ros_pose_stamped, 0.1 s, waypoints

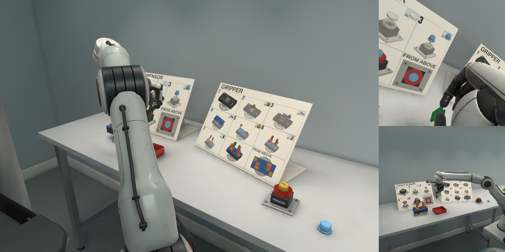R 613 457 170, 4 -3 -100, 88 -47 5, 5, tips 24 46 154, 25 83 157, 9 62 95, -14 59 85, -31 57 77. Base. Camera -185 -211 521, 80 48 -37, 51 -86 -1
pose: {position: {x: 0.6129, y: 0.4574, z: 0.1698}, orientation: {x: 0.857, y: 0.515, z: 0.010, w: 0.024}}
gripper: {position: 0.0054}
thumb: {thumb_x: 0.0243, thumb_y: 0.0461, thumb_z: 0.1545}
index: {index_x: 0.0253, index_y: 0.0833, index_z: 0.1570}
middle: {middle_x: 0.0094, middle_y: 0.0623, middle_z: 0.0954}
ring: {ring_x: -0.0142, ring_y: 0.0590, ring_z: 0.0855}
little: {little_x: -0.0310, little_y: 0.0568, little_z: 0.0774}
base: {forward: 0.0000, left: 0.0000, turn_left: 0.000}

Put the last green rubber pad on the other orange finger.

pose: {position: {x: 0.6128, y: 0.4573, z: 0.1700}, orientation: {x: 0.857, y: 0.515, z: 0.010, w: 0.025}}
gripper: {position: 0.0000}
thumb: {thumb_x: 0.0248, thumb_y: 0.0498, thumb_z: 0.1529}
index: {index_x: 0.0258, index_y: 0.0801, index_z: 0.1547}
middle: {middle_x: 0.0093, middle_y: 0.0616, middle_z: 0.0952}
ring: {ring_x: -0.0143, ring_y: 0.0593, ring_z: 0.0855}
little: {little_x: -0.0305, little_y: 0.0568, little_z: 0.0774}
base: {forward: 0.0052, left: 0.0462, turn_left: 0.000}
